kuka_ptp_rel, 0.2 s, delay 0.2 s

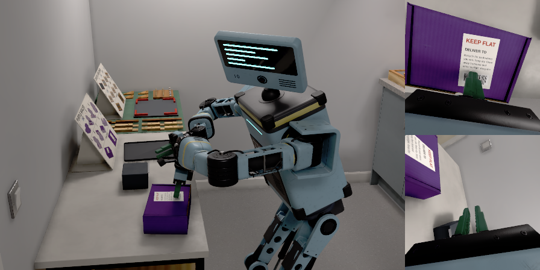R joints 68 67 -70 139 -14 -50 0, 492 -195 176, 92 35 -17, 20 -5 98, 13. L joints 112 18 -98 105 78 -78 72, 462 10 89, 20 -7 -98, -28 -96 1, 0. Torso joints 452. Base. Camera 761 1591 969, -23 -90 -37, -97 25 -1

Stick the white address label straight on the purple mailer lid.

R: PTP_REL {A1 0.04, A2 -0.12, A3 -0.01, A4 0.13, A5 0.01, A6 -0.23, A7 -0.12}
R: GRIP(53.0)
L: PTP_REL {A1 2.08, A2 0.78, A3 1.98, A4 0.90, A5 2.22, A6 -1.97, A7 -0.38}
L: GRIP(40.0)
